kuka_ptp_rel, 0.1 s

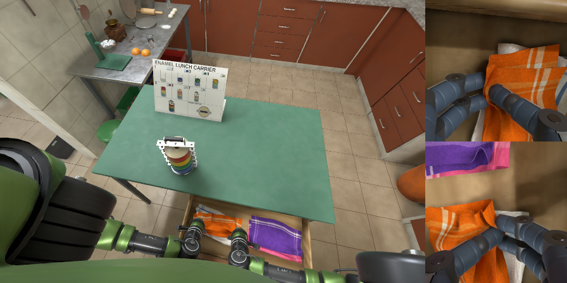R joints -90 -34 107 -47 -79 -78, 174 -80 739, 10 0 -99, -99 0 -10, 0, tips 0 -1 144, 12 7 145, -12 8 146. L joints -89 -36 108 -48 -77 -78, 175 96 739, 10 0 -99, 99 0 10, 0, tips 0 1 144, 12 -18 145, -12 -13 146. Torso joints 679. Base. Camera 98 14 1670, 52 11 -85, 21 -98 0

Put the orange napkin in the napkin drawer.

R: PTP_REL {A1 -0.41, A2 -0.05, A3 -0.14, A4 0.04, A5 -0.16, A6 0.41}
